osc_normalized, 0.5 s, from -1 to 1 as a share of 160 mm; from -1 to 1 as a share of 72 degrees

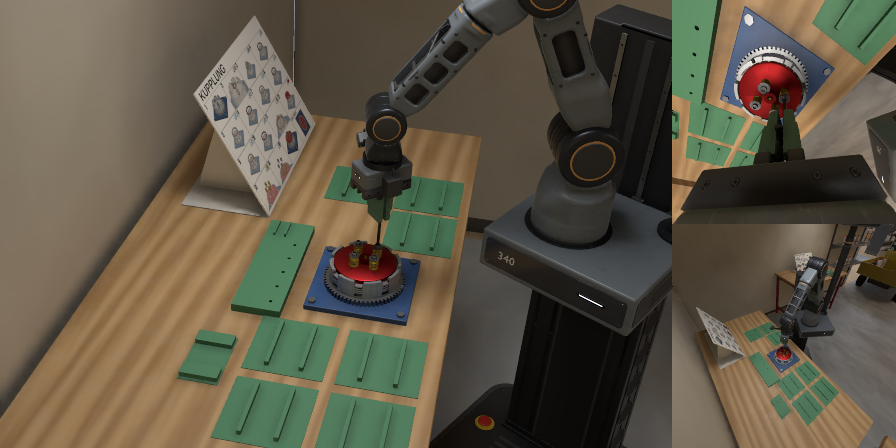R 296 -257 158, -1 0 -100, -94 34 1, 4. Base. Camera 1421 600 1088, -63 -54 -56, -67 74 4

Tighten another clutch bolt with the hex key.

[0.052, -0.068, 0.052, 0.010, -0.007, 0.392, 1.00, 0.000, 0.000, 0.000]
